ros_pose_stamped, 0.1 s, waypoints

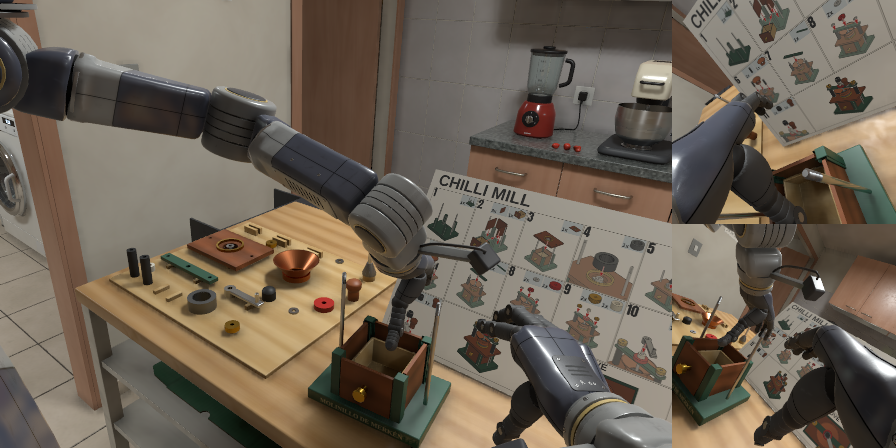R 580 -141 1034, 5 66 -75, 26 72 64, 96, tips 15 -12 123, 21 106 124, 4 106 125, -13 107 122, -28 104 102. L 570 42 996, -1 8 -100, -67 -74 -5, 96, tips 15 36 106, 21 -129 107, 4 -130 109, -13 -131 105, -30 -124 84. Base. Camera 269 -473 1392, 31 86 -40, 94 -33 3
right_pose: {position: {x: 0.5803, y: -0.1408, z: 1.0336}, orientation: {x: -0.131, y: -0.927, z: -0.350, w: 0.022}}
right_gripper: {position: 0.0960}
right_thumb: {thumb_x: 0.0149, thumb_y: -0.0120, thumb_z: 0.1231}
right_index: {index_x: 0.0211, index_y: 0.1057, index_z: 0.1242}
right_middle: {middle_x: 0.0039, middle_y: 0.1063, middle_z: 0.1253}
right_ring: {ring_x: -0.0125, ring_y: 0.1067, ring_z: 0.1216}
right_little: {little_x: -0.0281, little_y: 0.1044, little_z: 0.1022}
left_pose: {position: {x: 0.5703, y: 0.0421, z: 0.9956}, orientation: {x: -0.933, y: 0.357, z: 0.016, w: 0.035}}
left_gripper: {position: 0.0960}
left_thumb: {thumb_x: 0.0153, thumb_y: 0.0361, thumb_z: 0.1057}
left_index: {index_x: 0.0213, index_y: -0.1293, index_z: 0.1072}
left_middle: {middle_x: 0.0045, middle_y: -0.1300, middle_z: 0.1086}
left_ring: {ring_x: -0.0128, ring_y: -0.1307, ring_z: 0.1047}
left_little: {little_x: -0.0305, little_y: -0.1242, little_z: 0.0839}
base: {forward: 0.0000, left: 0.0000, turn_left: 0.000}

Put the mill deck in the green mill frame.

right_pose: {position: {x: 0.5803, y: -0.1403, z: 1.0336}, orientation: {x: -0.134, y: -0.927, z: -0.349, w: 0.021}}
left_pose: {position: {x: 0.5704, y: 0.0419, z: 1.0502}, orientation: {x: -0.933, y: 0.358, z: 0.018, w: 0.039}}
left_thumb: {thumb_x: 0.0152, thumb_y: 0.0360, thumb_z: 0.1056}
left_index: {index_x: 0.0213, index_y: -0.1294, index_z: 0.1071}
left_middle: {middle_x: 0.0044, middle_y: -0.1302, middle_z: 0.1084}
left_ring: {ring_x: -0.0129, ring_y: -0.1311, ring_z: 0.1043}
left_little: {little_x: -0.0303, little_y: -0.1254, little_z: 0.0833}
base: {forward: 0.0007, left: 0.0000, turn_left: -0.001}
